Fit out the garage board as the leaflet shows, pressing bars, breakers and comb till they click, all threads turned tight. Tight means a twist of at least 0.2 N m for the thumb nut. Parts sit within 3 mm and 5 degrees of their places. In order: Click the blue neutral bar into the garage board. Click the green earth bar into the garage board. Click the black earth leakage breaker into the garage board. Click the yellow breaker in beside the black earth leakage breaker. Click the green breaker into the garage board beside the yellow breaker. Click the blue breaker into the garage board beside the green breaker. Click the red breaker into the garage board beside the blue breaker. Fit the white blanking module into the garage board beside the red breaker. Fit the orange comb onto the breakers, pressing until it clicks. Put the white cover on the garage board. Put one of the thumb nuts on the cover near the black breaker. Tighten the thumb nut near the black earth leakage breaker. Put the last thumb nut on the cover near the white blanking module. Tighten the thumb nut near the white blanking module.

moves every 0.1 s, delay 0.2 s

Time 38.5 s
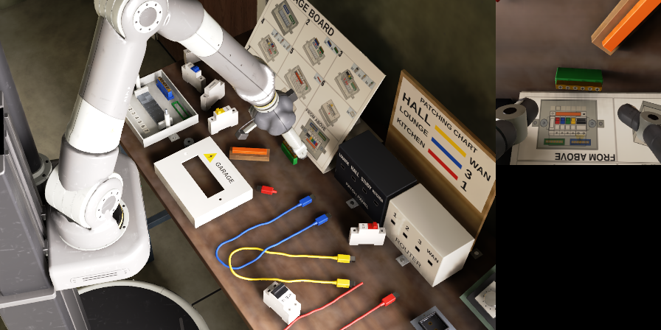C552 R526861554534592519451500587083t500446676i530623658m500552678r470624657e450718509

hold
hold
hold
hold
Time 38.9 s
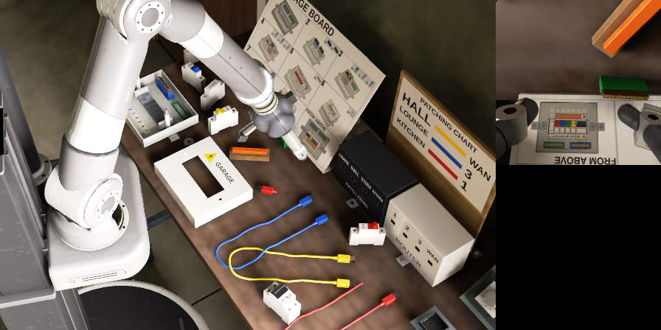C552 R526862554535592519451500587083t500446676i530623658m500552678r470624657e451719510

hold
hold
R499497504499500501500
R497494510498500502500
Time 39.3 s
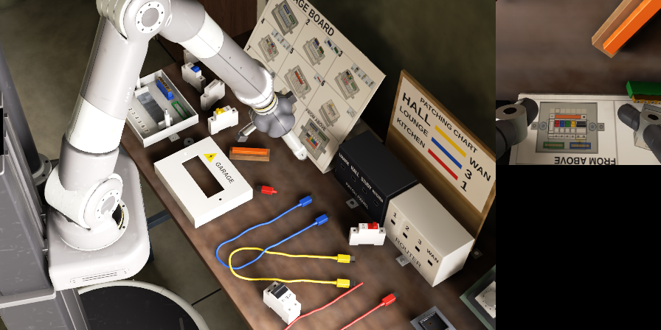C552 R526862554535592519451500587083t500446676i530623658m500552678r470624657e451719510

R491494524498501502500e484504519
R486496538498501502500e479508528
R483499545500501500500
R484503542502501498500
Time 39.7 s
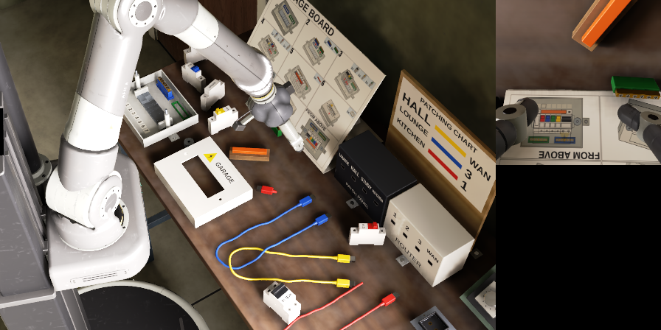C552 R524860561532593517452501588083t500446676i530623658m500552678r470624657e448720514

R489505527502500498500
R494506513501500498500
R498504504501500499500
hold
